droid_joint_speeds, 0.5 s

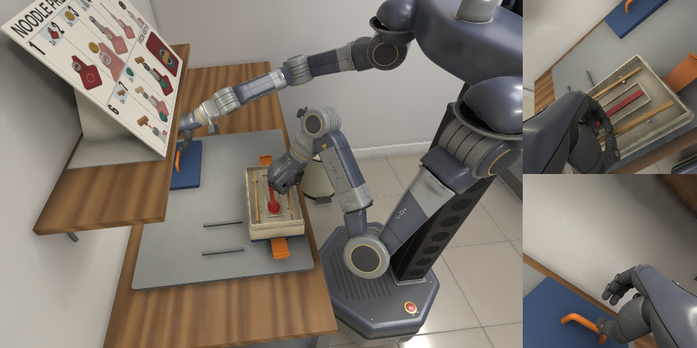R joints 32 66 -78 66 19 -42 52, 740 -190 898, 42 0 -91, 91 -1 42, 26, tips 15 26 124, 24 67 126, 6 67 126, -10 40 66, -21 39 60. L joints 15 42 -59 114 19 -115 56, 407 41 898, -18 -1 -98, -98 -1 18, 0, tips 18 -36 106, 19 -53 108, 7 -44 64, -10 -42 58, -22 -41 52. Torso joints 536. Base. Camera 502 597 1534, -3 -70 -72, -99 10 -5

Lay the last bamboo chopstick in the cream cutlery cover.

[0.00, 0.00, 0.00, 0.00, 0.00, 0.00, 0.00, 0.73, 0.000, 0.000, 0.000, 0.000, 0.000, 0.000, 0.000, 0.000, 0.000, 0.000, 0.000, 0.000, 0.000, 0.000, 0.000, 0.01, -0.05, 0.02, 0.01, -0.02, 0.02, 0.04, 1.00, 0.000, 0.000, 0.000, 0.000, 0.000, 0.000, 0.000, 0.000, 0.000, 0.000, 0.000, 0.000, 0.000, 0.000, 0.000, 0.000, 0.000, 0.000, 0.000]
